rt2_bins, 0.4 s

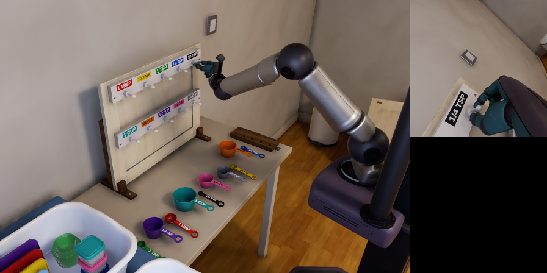R 773 29 393, 99 14 -1, 14 -99 -1, 1, tips 15 36 124, 17 60 126, 6 45 64, -10 43 57, -22 41 52. Base. Camera -231 987 904, 60 -60 -52, -70 -71 1

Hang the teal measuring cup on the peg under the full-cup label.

0 100 123 128 128 128 128 219 128 125 128 128 130 128 128 125 134 128 126 133 129 126 132 128 128 128
